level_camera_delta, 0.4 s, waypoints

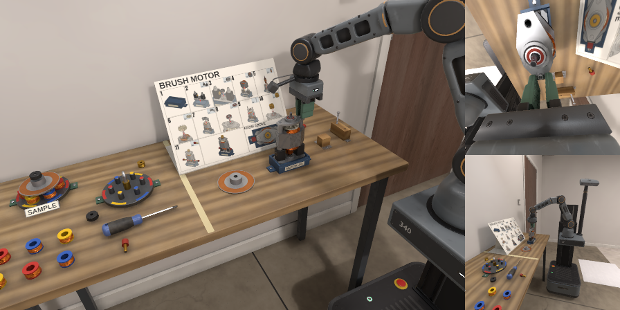R 189 459 900, 1 100 -1, -40 2 92, 13. Base. Camera 634, -3 56 83, 100 6 0

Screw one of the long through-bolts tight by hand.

R492502508499402501487 B500500500
